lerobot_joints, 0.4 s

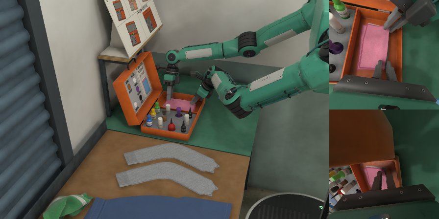R joints 51 12 -32 32 55 -76 3, 751 -219 31, 1 37 -93, -3 -93 -37, 14. L joints 47 -13 -81 54 14 -64 74, 621 -209 36, 54 -9 -84, -8 -100 6, 14. Torso joints 774. Base. Camera 251 1264 999, 28 -78 -55, -95 -32 -3
{"right_j1.pos": 51.0, "right_j2.pos": 12.0, "right_j3.pos": -32.3, "right_j4.pos": 32.5, "right_j5.pos": 54.7, "right_j6.pos": -76.1, "right_j7.pos": 3.1, "right_grip.pos": 12, "left_j1.pos": 47.0, "left_j2.pos": -13.0, "left_j3.pos": -81.3, "left_j4.pos": 53.9, "left_j5.pos": 13.9, "left_j6.pos": -64.1, "left_j7.pos": 74.2, "left_grip.pos": 12, "t1.pos": 774.1, "forward.pos": 0.0, "left.pos": 0.0, "turn_left.pos": 0.0}

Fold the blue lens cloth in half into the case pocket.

{"right_j1.pos": 50.4, "right_j2.pos": 13.2, "right_j3.pos": -32.2, "right_j4.pos": 36.0, "right_j5.pos": 54.7, "right_j6.pos": -77.9, "right_j7.pos": 4.7, "right_grip.pos": 12, "left_j1.pos": 48.2, "left_j2.pos": -12.8, "left_j3.pos": -81.9, "left_j4.pos": 55.3, "left_j5.pos": 15.2, "left_j6.pos": -65.6, "left_j7.pos": 74.6, "left_grip.pos": 12, "t1.pos": 773.6, "forward.pos": 0.1, "left.pos": 0.2, "turn_left.pos": 0.0}
